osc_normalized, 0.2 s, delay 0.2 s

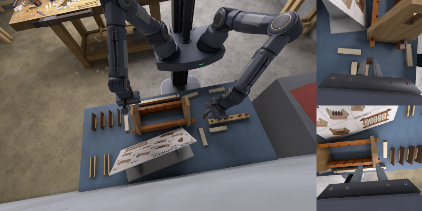R 443 -398 242, 0 0 -100, -1 -100 0, 38. L 524 5 121, 0 -36 -93, -100 0 0, 16. Base. Camera 794 -241 947, -43 -3 -90, 15 98 -10

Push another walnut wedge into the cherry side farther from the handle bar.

[0.000, 0.000, 0.000, 0.000, 0.000, 0.000, 0.31, -0.009, -0.132, -0.070, -0.032, -0.009, -0.005, 1.00, 0.000, 0.000, 0.000]
